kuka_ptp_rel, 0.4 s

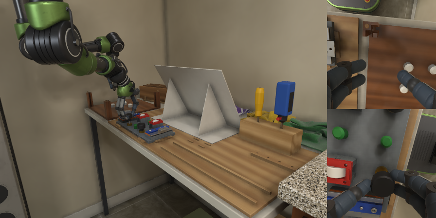R joints -47 -4 86 -27 -49 -137, 387 48 73, 0 -1 -100, -96 -26 0, 25, tips 0 -21 145, 12 20 146, -12 22 146. L joints -1 -6 103 -40 -97 -94, 425 283 166, 0 0 -100, 0 100 0, 44, tips 0 31 146, 12 -30 146, -12 -30 147. Torso joints 837. Base. Camera -18 -831 366, 54 80 -28, 82 -57 -5

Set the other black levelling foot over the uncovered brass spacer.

R: PTP_REL {A1 0.85, A2 0.19, A3 -0.62, A4 1.12, A5 1.09, A6 -0.74}
R: GRIP(10.6)
L: GRIP(44.2)
